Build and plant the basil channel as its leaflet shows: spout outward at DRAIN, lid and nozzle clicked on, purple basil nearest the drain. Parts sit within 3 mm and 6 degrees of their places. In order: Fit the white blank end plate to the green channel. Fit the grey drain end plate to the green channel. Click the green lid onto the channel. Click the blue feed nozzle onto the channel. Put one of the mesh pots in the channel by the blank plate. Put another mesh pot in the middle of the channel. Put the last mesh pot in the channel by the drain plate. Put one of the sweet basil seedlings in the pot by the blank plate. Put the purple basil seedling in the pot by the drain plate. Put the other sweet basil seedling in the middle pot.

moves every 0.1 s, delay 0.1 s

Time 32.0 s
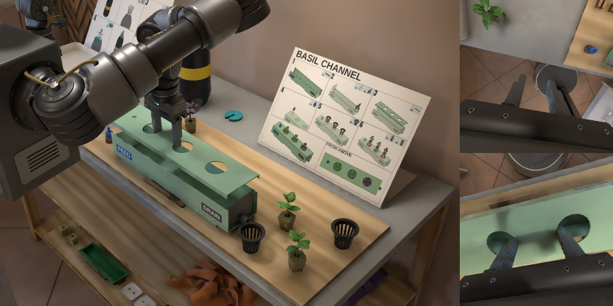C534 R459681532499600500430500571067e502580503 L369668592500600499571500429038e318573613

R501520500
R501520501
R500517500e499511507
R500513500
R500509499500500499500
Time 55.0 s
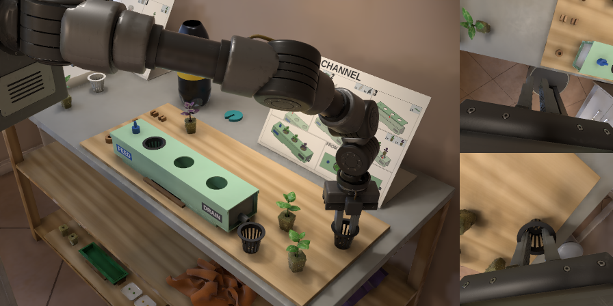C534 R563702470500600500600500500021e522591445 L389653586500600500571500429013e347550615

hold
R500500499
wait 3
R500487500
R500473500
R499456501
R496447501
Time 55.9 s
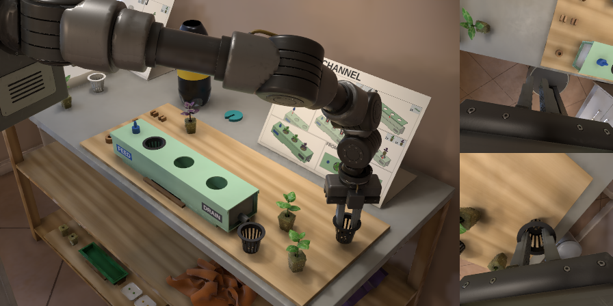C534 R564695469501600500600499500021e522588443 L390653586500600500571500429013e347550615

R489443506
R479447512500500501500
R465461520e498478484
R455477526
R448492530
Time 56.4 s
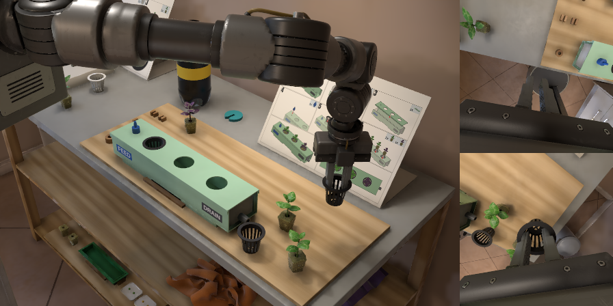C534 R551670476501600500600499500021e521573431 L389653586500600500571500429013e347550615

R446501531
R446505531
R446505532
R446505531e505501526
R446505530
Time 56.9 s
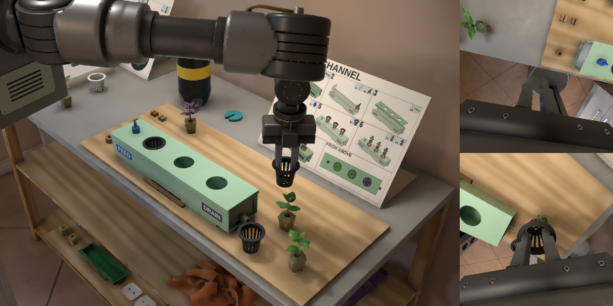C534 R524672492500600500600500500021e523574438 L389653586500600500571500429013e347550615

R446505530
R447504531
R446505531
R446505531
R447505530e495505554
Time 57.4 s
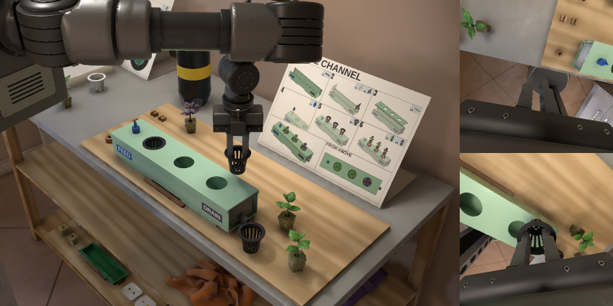C534 R500674505500600500600500500021e523576455 L389653586500600500571500429013e347550615

R447505531
R448505530
R450505528
R460503523
R471502516
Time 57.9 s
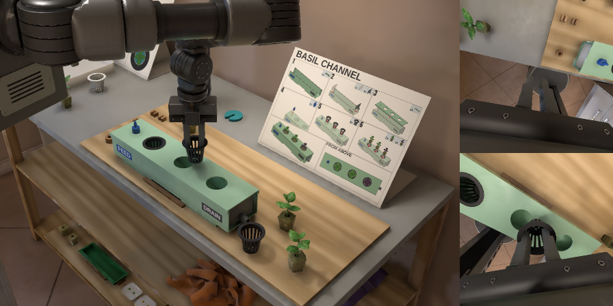C534 R475677520500600500600500500021e518581483 L389653586500600500571500429013e347550615

R485501507
hold
hold
hold
hold
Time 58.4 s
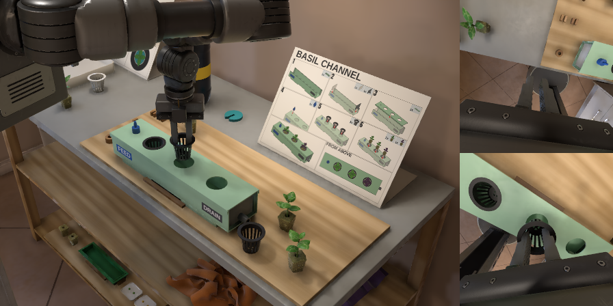C534 R469677522500600500600500500021e514582492 L389653586500600500571500429013e347550615

R500500501
R500503500
R500508498501500500500
R500513497502500500500
R501516498
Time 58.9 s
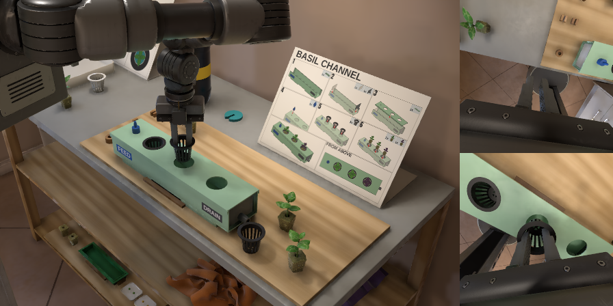C534 R469679522500600500600500500021e514584491 L389653586500600500571500429013e347550615

R501517500e498510500
R500520500
R499521500
R499521500
R500517500
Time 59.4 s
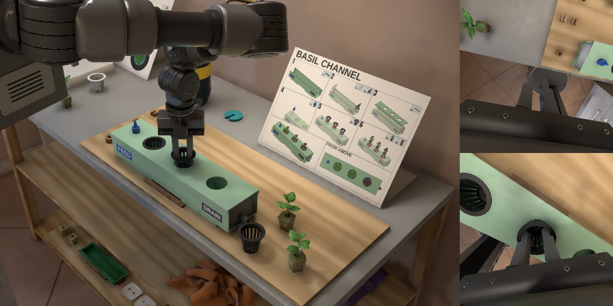C534 R469689522500600501600500500021e513590490 L389653586500600500571500429013e347550615

R500514499
R501509500
R500504500
hold
hold
R500500500500500500490
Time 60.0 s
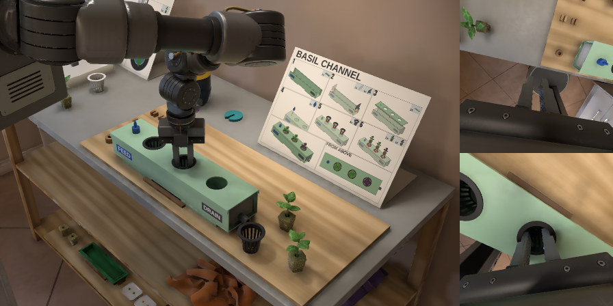C534 R469694522500600501600500500021e512594490 L389653586500600500571500429013e347550615

hold
hold
hold
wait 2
R500489500
R501478498
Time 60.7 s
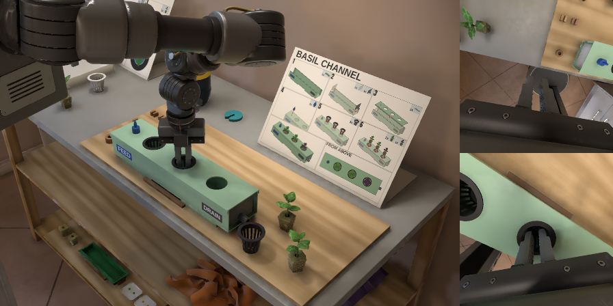C534 R469694522500600501600500500011e512594490 L389653586500600500571500429013e347550615

R509472488
R518476475
R527486463
R532495456499500500503e518488446
R534501453
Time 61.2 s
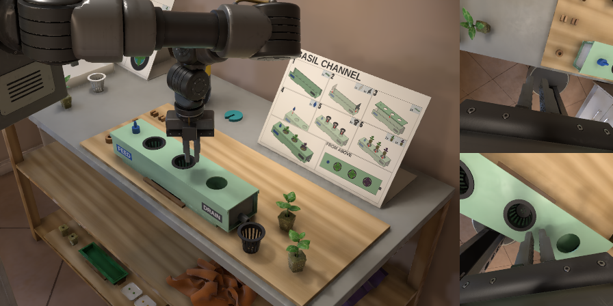C534 R477683511500600501600500500011e518587479 L389653586501600500571499429013e347550615

R534501454
R533501454499500500495
R533501454
R534501453
R534501453
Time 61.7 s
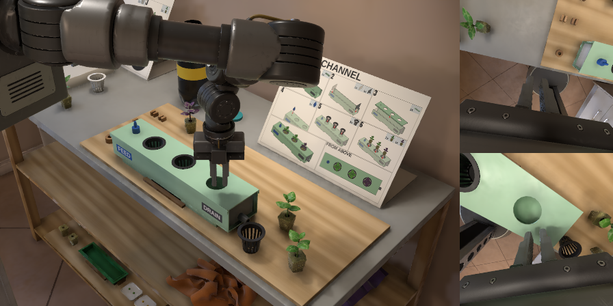C534 R494684489500600500600500500009e523583448 L389653586500600500571500429013e347550615

R533501455
R530500459500500500500
R524500467
R517500477
R509500488500500500503
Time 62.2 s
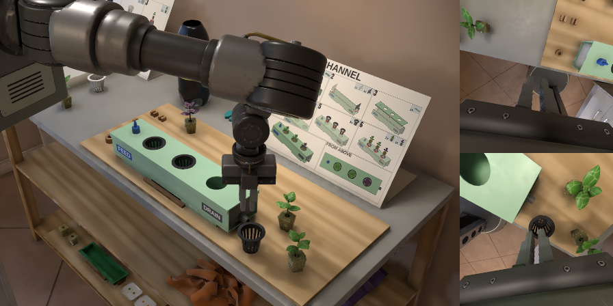C534 R509684468500600500600500500009e517580418 L389653586500600500571500429013e347550615

R503500496499500500503
R501500500499500500503
R500500501500500500503
R500500500500500500497
hold
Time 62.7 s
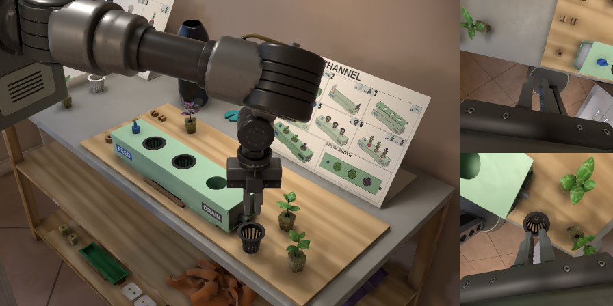C534 R510684467500600500600500500012e517580417 L389653586500600500571500429013e347550615

hold
hold
hold
R500511500
R500524499e504505510
R499534498
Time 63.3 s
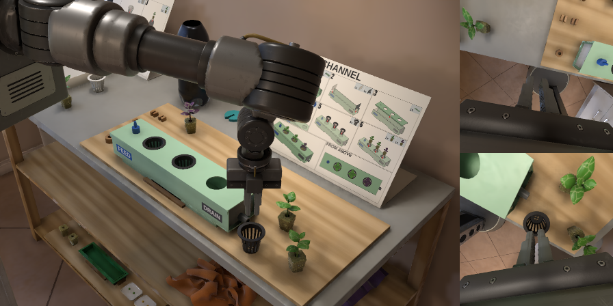C534 R510685467500600500600500500007e517580418 L389653586500600500571500429013e347550615

R501535499501500499500
R500529499
R500520499
R499510500
R499504500500500500515
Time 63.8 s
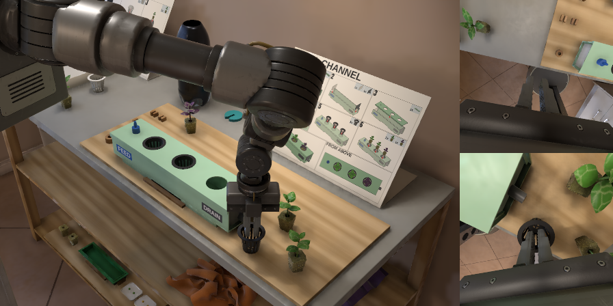C534 R511701466500600500600500500007e519586424 L390653586500600500571500429013e347550615

hold
R500499500
hold
hold
hold
R500487500
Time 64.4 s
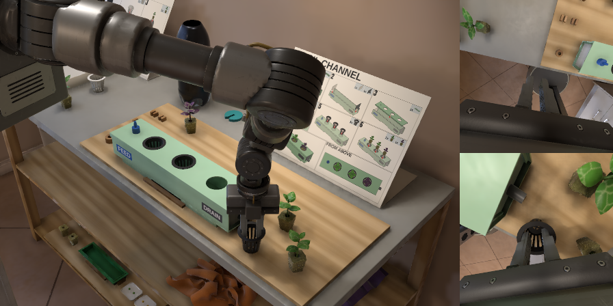C534 R510701466500600500600500500021e519586425 L389653586500600500571500429013e347550615

R500474501
R498458504
R494450509
R488452520
R481460533e509489524
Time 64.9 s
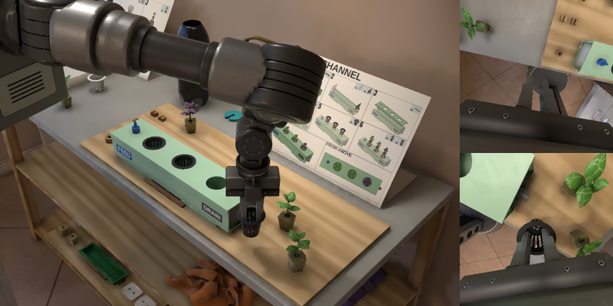C534 R509684468500600500600500500021e518579419 L389653586500600500571500429013e347550615

R475476545e515493547
R472490551e515498563
R471501552e512503569
R473504549e507505565
R477504539e502506553
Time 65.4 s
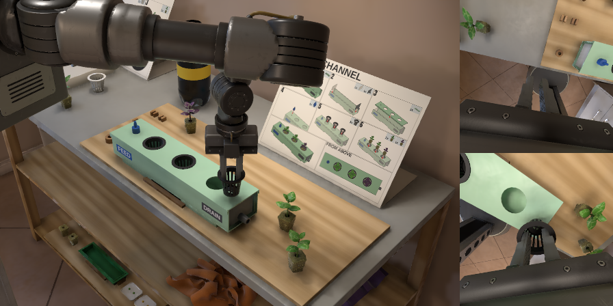C534 R498676488500600500600500500021e523578441 L389653586500600500571500429013e347550615

R483502528e500504537
R491501514501501500500e499502518
hold
hold
hold
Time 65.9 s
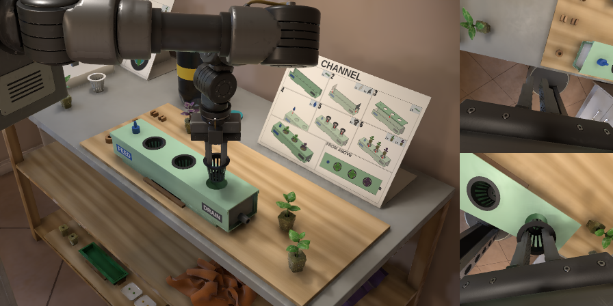C534 R491678501500600500600500500021e523580458 L389653586500600500571500429013e347550615

hold
hold
R499505501
R499511500
R500515500
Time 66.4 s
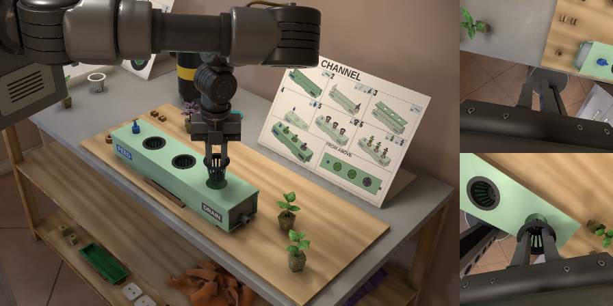C534 R491678501500600500600500500021e523580458 L389653586500600500571500429013e347550615

R500516500
R500518500
R499520500
R500520500
R500519500
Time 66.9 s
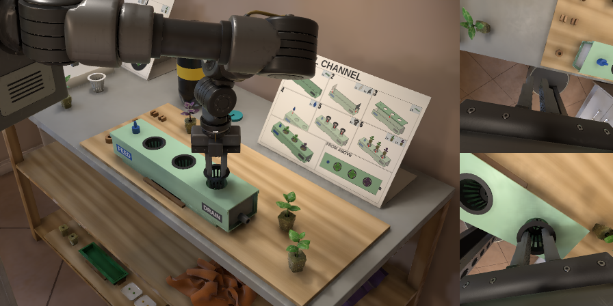C534 R490687501500600500600500500021e522586459 L389653586500600500571500429013e347550615

R500515500
R500511500
hold
R500502500
hold
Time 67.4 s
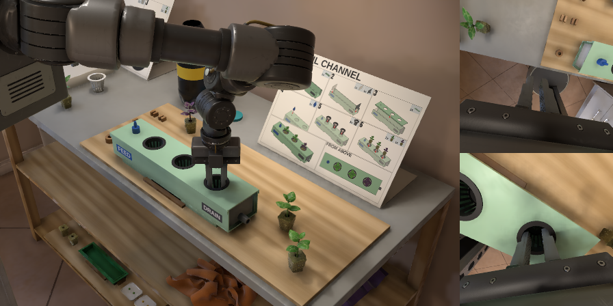C534 R490694501500600500600500500021e521590460 L389653586500600500571500429013e347550615

R500500500501500501492
hold
R500500500500500500500
hold
hold
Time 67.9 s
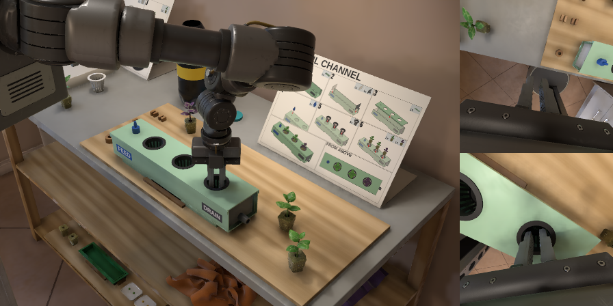C534 R490694501500600501600500500013e522590459 L389653586500600500571500429013e347550615

hold
hold
hold
R500489499
R502478498500499500507
R513471494500497500500e504477486
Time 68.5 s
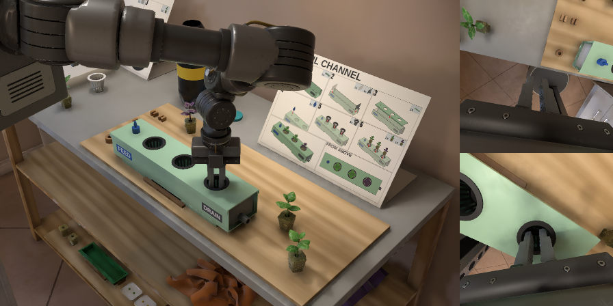C534 R491691501500600501600500500013e522588458 L389653586500600500571500429013e347550615

R527474488500494500518
R541481483500492500500
R548490479500490500511
R553495477499489500500
R552496477499489500510
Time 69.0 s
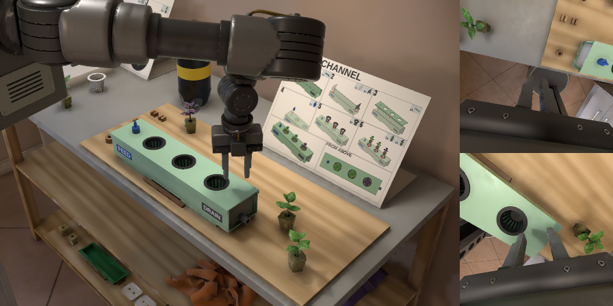C534 R505682495500600501599500510042e523580446 L389653586500600500571500429013e347550615

R550495480500490500500
R546495481500490499505
R538496484500492499500
R526497488500494499500e499495493
R515498493
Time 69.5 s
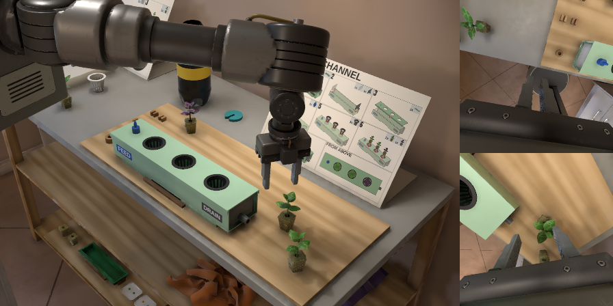C534 R528680485500600500596500527057e522578434 L389653586500600500571500429013e347550615

hold
hold
hold
hold
R500510499499500500500
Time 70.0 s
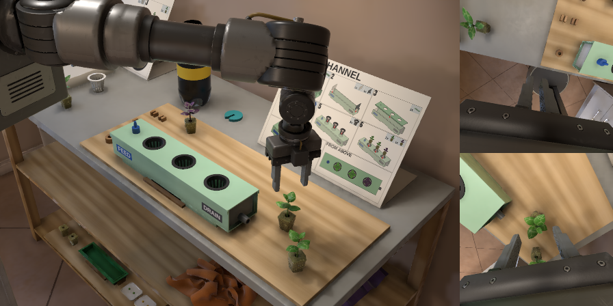C534 R532679483500600500595500530057e522577433 L389653586500600500571500429013e347550615

R499519498
R499527498
R500529499
R500530500
R499528500
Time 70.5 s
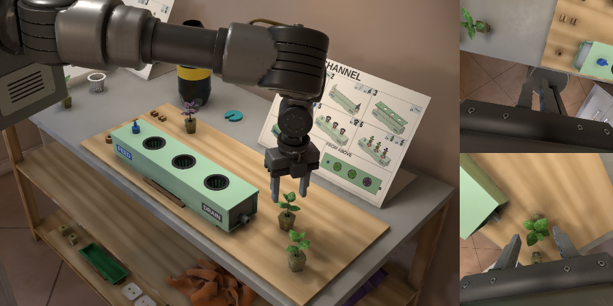C534 R532689483500600499595500530057e522581436 L389653586500600500571500429013e347550615

R499521500
R500515499
R500508499
hold
hold
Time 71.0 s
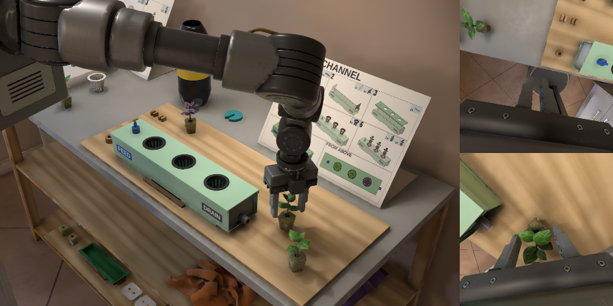C534 R532699483500600499595500530057e522586440 L389653586500600500571500429013e347550615

R500499500500500500497
R500499500500500500496
hold
R499500500500500500497
hold
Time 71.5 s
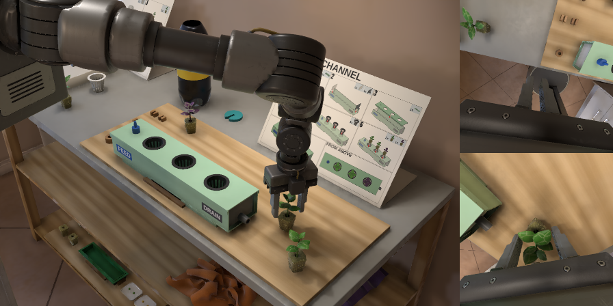C534 R532699483500600499595500530050e522586440 L389653586500600500571500429013e347550615

R500500500500500500497
hold
R500500500500500500497
hold
R499500500500500500497
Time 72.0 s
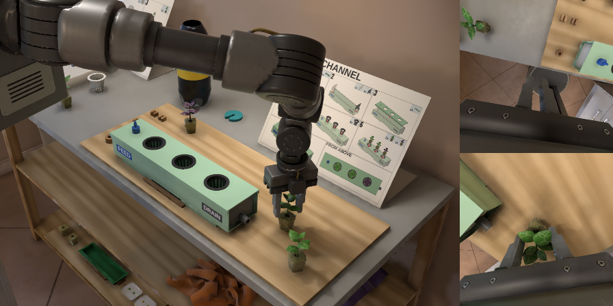C534 R532699483500600499595500530044e522586440 L389653586500600500571500429013e347550615

hold
hold
R500500500500500500496
R500500500500500500509
hold
R500500500500500500497
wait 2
R500500500500500500509
hold
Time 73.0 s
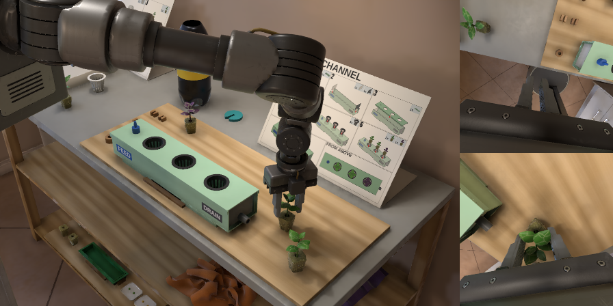C534 R532699483500600500595500530041e522586440 L389653586500600500571500429013e347550615

R500500500500500500497
R500500500500500500496
R500500500500500500509
R500498500
R500487500
R499474501
R495459504
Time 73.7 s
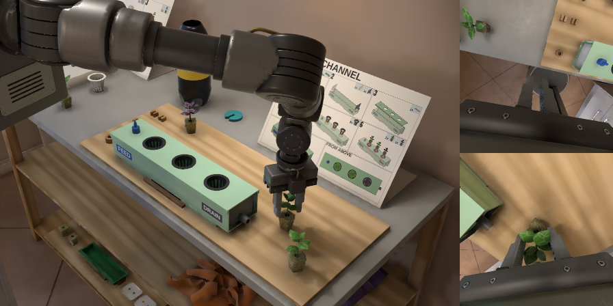C534 R532696483500600500595500530041e522584438 L390653586500600500571500429013e347550615

R487451509500501500500e501476492
R476454518
R464464526499502501500
R456479532499502501500
R452490536500502501500
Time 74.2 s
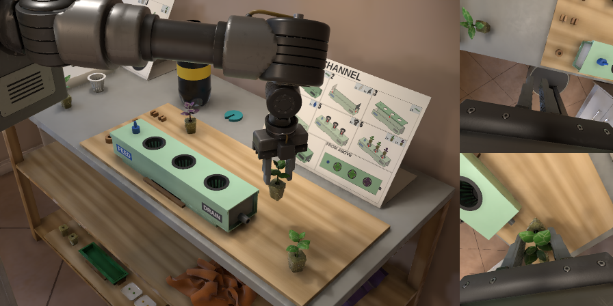C534 R523677489500600500596500528041e522576437 L389653586500600500571500429013e347550615

R450497536500502500500
R449499537500503500500e501502552
R449500537e499501555
R450499537500502501500
R451500535500502501500
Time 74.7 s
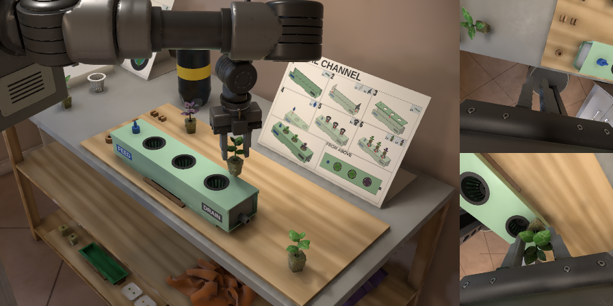C534 R499674507500600500597500524041e523576459 L389653586500600500571500429013e347550615

R451500535500503500500
R450500536
R450499536500502500500
R450499536500502501500e474504558
R450500536500503501500e469501558
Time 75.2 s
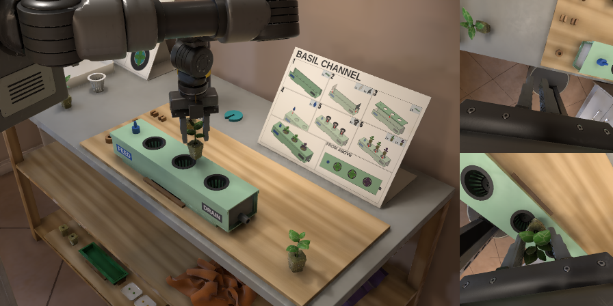C534 R475674524500600500598500520041e516580488 L389653586500600500571500429013e347550615

R452500535e464492558
R455500532501502500500e463492552
R464498526501502500500
R473499518
R485500510
